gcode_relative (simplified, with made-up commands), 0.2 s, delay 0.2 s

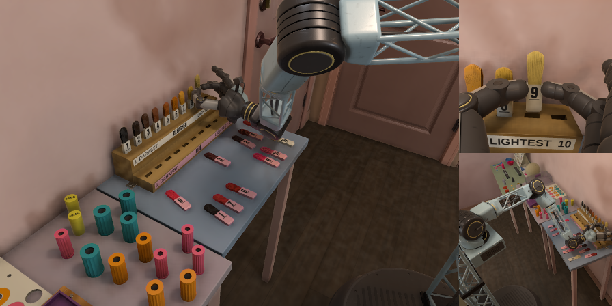R 857 -317 933, 93 -34 11, -34 -94 3, 15, tips 0 -21 158, 30 98 175, 0 17 160, -30 106 172. Camera 582 703 1464, 13 -79 -60, -98 -19 5

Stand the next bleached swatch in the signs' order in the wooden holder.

G91 G1 X0.4 Y0.6 Z-5.8 A0.4 B-0.1 C-1.0 S0.5
